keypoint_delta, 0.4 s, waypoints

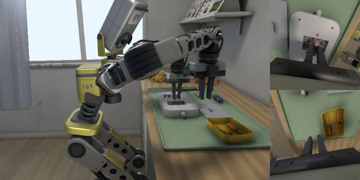R 247 220 693, 0 100 0, 99 0 15, 17. L 196 302 944, 0 100 0, -100 0 -2, 13. Base. Camera 383, -1 27 96, 100 2 0

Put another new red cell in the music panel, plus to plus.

R500500500 L501526501513501500487501499 B500500500
